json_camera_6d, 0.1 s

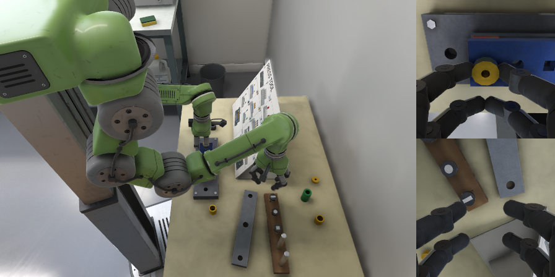R 195 135 883, 5 64 77, -89 -33 33, 35, tips 18 -26 146, 18 25 146, -18 25 146, -18 -26 147. L -25 20 1086, -2 63 77, -4 77 -63, 19, tips 18 17 146, 18 -18 146, -18 -7 143, -18 6 142. Base. Camera 927, -5 -64 -77
{"right": {"position": [0.195, 0.135, 0.883], "rotation": [-0.463, 0.697, -0.548, -0.885, -0.329, 0.329], "gripper": 0.035, "thumb": [0.018, -0.026, 0.146], "index": [0.018, 0.025, 0.146], "middle": [-0.018, 0.025, 0.146], "ring": [-0.018, -0.026, 0.147]}, "left": {"position": [-0.025, 0.020, 1.086], "rotation": [0.999, 0.041, -0.008, -0.037, 0.772, -0.634], "gripper": 0.019, "thumb": [0.018, 0.017, 0.146], "index": [0.018, -0.018, 0.146], "middle": [-0.018, -0.007, 0.143], "ring": [-0.018, 0.006, 0.142]}, "base": [0.000, 0.000, 0.000]}

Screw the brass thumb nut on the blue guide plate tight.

{"right": {"position": [0.196, 0.135, 0.883], "rotation": [-0.463, 0.697, -0.548, -0.885, -0.330, 0.328], "gripper": 0.034, "thumb": [0.018, -0.026, 0.146], "index": [0.018, 0.025, 0.146], "middle": [-0.018, 0.025, 0.146], "ring": [-0.018, -0.025, 0.146]}, "left": {"position": [-0.022, 0.013, 1.092], "rotation": [0.870, 0.397, -0.293, -0.493, 0.687, -0.533], "gripper": 0.004, "thumb": [0.018, 0.008, 0.143], "index": [0.018, -0.002, 0.140], "middle": [-0.018, -0.003, 0.141], "ring": [-0.018, 0.003, 0.141]}, "base": [0.000, 0.000, 0.000]}
